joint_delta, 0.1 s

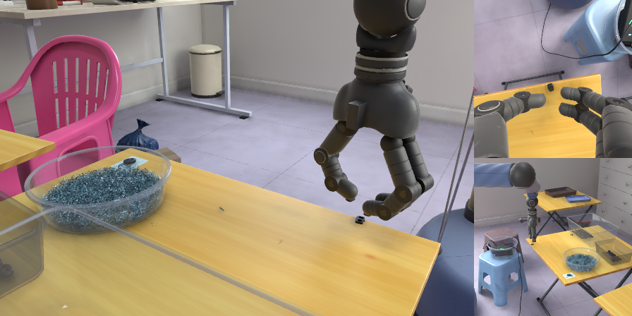R joints 97 45 -115 114 -69 -4 82, 667 -254 585, 0 0 -100, 25 97 0, 22, tips 0 -23 158, 15 21 160, -15 21 160. Torso joints 456. Camera 1176 -109 877, -75 -53 -40, -57 82 -1

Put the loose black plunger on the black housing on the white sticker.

R496500500499503496498500t500500500i500500500m500500500
